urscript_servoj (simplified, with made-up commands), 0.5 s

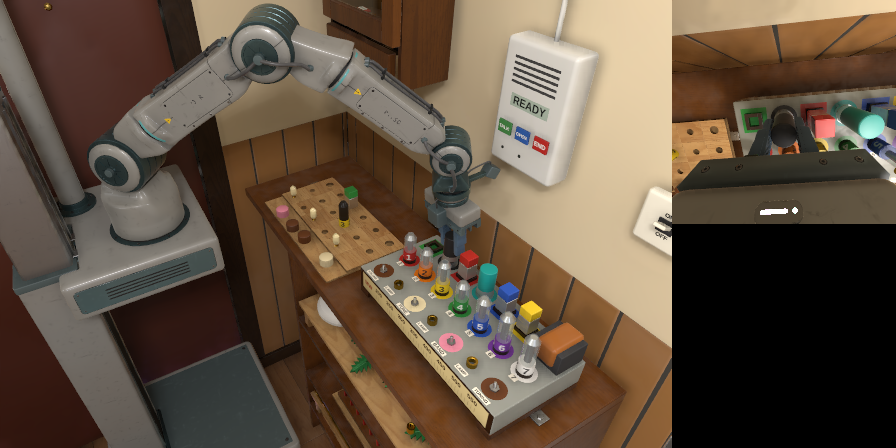R joints 40 49 7 80 0 45 -37, 583 -358 115, 14 0 -99, 1 -100 0, 31. Torso joints 581. Base. Camera 39 -954 776, 34 71 -61, 88 -46 -5
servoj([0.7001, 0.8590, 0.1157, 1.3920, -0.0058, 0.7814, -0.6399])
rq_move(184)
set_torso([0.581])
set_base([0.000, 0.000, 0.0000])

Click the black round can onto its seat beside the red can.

servoj([0.6970, 0.9152, 0.1125, 1.3810, -0.0084, 0.7400, -0.6415])
rq_move(252)
set_base([0.000, 0.000, 0.0002])
